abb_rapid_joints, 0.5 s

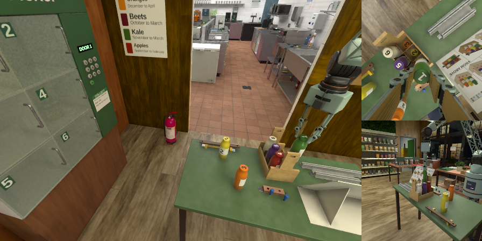R joints 15 34 96 0 50 30, 789 -209 307, 0 0 -100, -71 -70 0, 40. Torso joints 147. Base. Camera 66 231 814, 79 20 -57, 24 -97 0
MoveAbsJ [15.3,33.6,96.1,-0.3,50.4,30.1], vmax, fine, tool0;
g_MoveTo 39.9;
Set_torso [147.1];
Set_base [0.0,0.0,0.0];

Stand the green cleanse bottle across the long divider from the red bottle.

MoveAbsJ [15.3,38.9,100.0,-0.4,41.1,30.2], vmax, fine, tool0;
g_MoveTo 29.1;
